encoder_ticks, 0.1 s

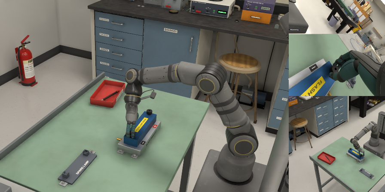R joints -17 26 -25 90 44 85 -123, 456 81 83, 0 -1 -100, -25 97 -1, 18, tips 13 24 104, 18 56 105, 3 55 105. Torso joints 467. Base. Camera 43 1015 842, 32 -80 -50, -92 -40 5
1854,2339,1767,3067,2553,3017,652,18,13,24,104,18,56,105,3,55,105,467,0,0,2048

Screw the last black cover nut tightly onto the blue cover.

1786,2165,1723,3297,2601,2699,966,4,15,36,101,18,49,104,4,51,104,467,0,0,2048
